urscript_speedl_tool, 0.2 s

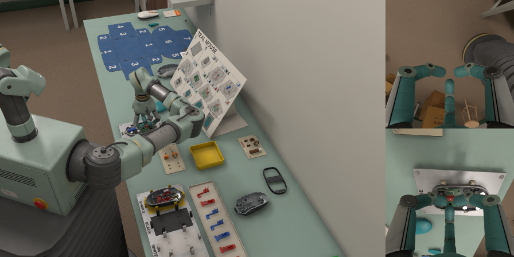R -180 1133 1179, 1 100 0, -99 1 15, 10, tips 0 -14 133, 14 8 133, -8 5 130. L -700 1042 1197, 0 100 0, 100 0 -3, 18, tips 0 17 133, 14 -9 133, -15 -9 132. Base. Camera 1175, 1 70 72, 100 -1 0

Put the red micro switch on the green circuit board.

speedl(in_tool([0.007, -0.004, 0.021, 0.12, -0.11, 0.19]), a=5) # right
rq_move(255) # right
set_thumb([0.000, 0.000, 0.000]) # right
set_index([0.000, 0.000, 0.000]) # right
set_middle([0.000, 0.000, 0.000]) # right
speedl(in_tool([0.000, 0.000, 0.000, 0.00, 0.00, 0.00]), a=5) # left
rq_move(222) # left
set_thumb([0.000, 0.000, 0.000]) # left
set_index([0.000, 0.000, 0.000]) # left
set_middle([0.000, 0.000, 0.000]) # left
set_base([0.000, 0.000, 0.00])
